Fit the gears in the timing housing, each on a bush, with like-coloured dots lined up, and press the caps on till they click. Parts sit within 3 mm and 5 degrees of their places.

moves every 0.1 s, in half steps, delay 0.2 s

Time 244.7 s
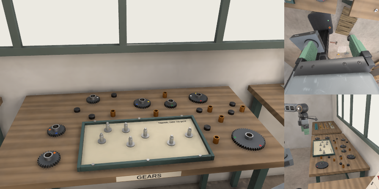C531 R643576429500600500591500541094e607533353

hold
R491516510
R479540528
R463570547
R453590561500500500460
R447600568500500500460
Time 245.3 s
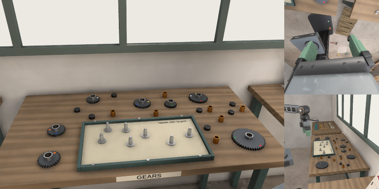C531 R641582433500600500591500541094e608533354

R445604571500500500460
R445604571502500500464
R445604569
R445604571
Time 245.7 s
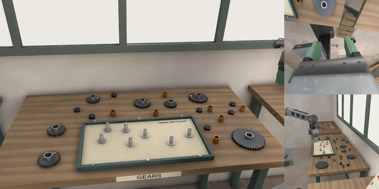C531 R629603447500600500591500541063e609535365

R445604571
R445604571
R445604571
R445604571
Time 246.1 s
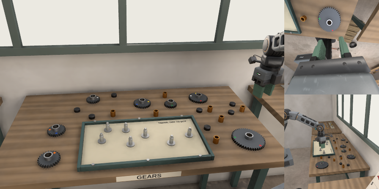C531 R618625462500600500591500541040e608542382

R444606573
R444604573
R444604573
R453590563
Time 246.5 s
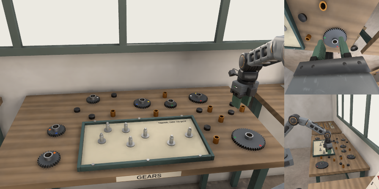C531 R606646477500600500591500541040e605555400

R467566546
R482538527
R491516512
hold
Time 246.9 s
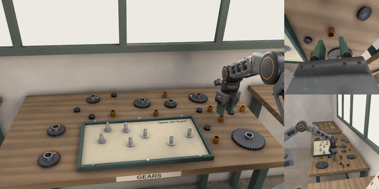C531 R597663488500600500591500541040e600572413

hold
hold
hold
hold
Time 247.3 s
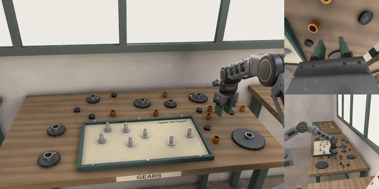C531 R597664489500600501591500541040e600574414

hold
R477482509
R451470517498500500500
R426488526
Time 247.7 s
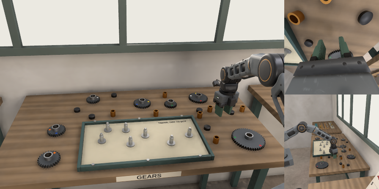C531 R597664489500600500591500541040e600574414

R420518527
R446522518500502502500
R480508508
hold
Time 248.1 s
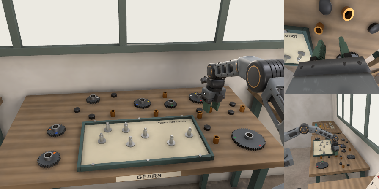C531 R582663494500600499591500541040e593580416

R502500499500500500500
R500500500
R500496500
R500490500
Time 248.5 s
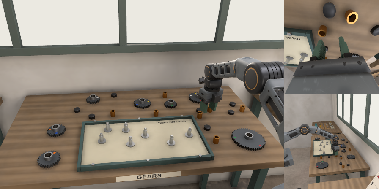C531 R581664495500600499592500540040e592582417

R500484500500508500500
R498482501500520500500
R493484503500538500500
R489490504500556500500
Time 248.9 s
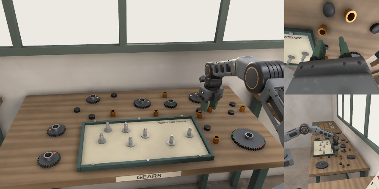C531 R581661495500600500593500537040e592581417

R487500505500564500500
R484508507500564500500
R484510507500564498500
R484512507500566498500
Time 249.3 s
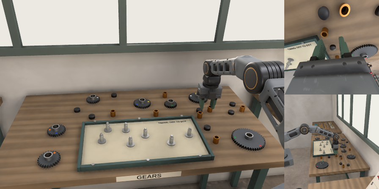C531 R579660496500600500600500497040e591581417

R484512507500566500500
R486512507500564500500
R489510504500550500500
R491506502500536500500
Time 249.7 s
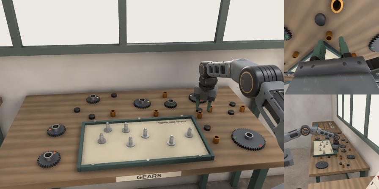C531 R575663497500600500588500452040e590585418

R496504501500518500500
hold
hold
hold
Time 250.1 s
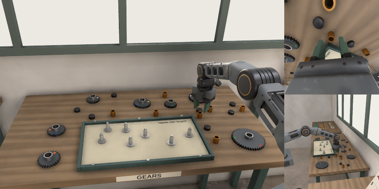C531 R574664497500600500575500434040e589588418

R501518502
R501538504502500500500
R501548502
R500544500500500500460
R500530500
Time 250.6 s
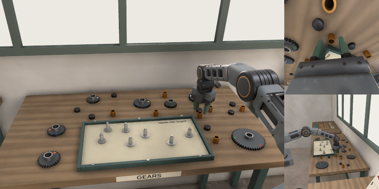C531 R574668498500600500575500434040e589590419

R500516500
hold
hold
hold
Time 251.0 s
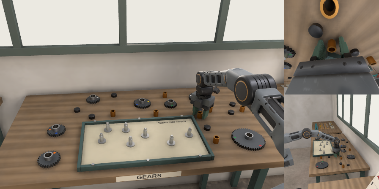C531 R574674498500600500575500434036e588594420

hold
hold
hold
R500470500
R497440497
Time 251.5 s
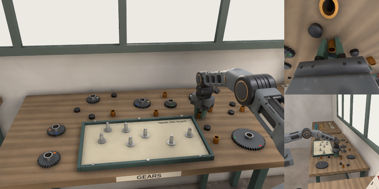C531 R574674498500600500575500434023e588594420

R482418479502498500500
R465418455500496500500
R446434432500496500500
R433460415498496500500
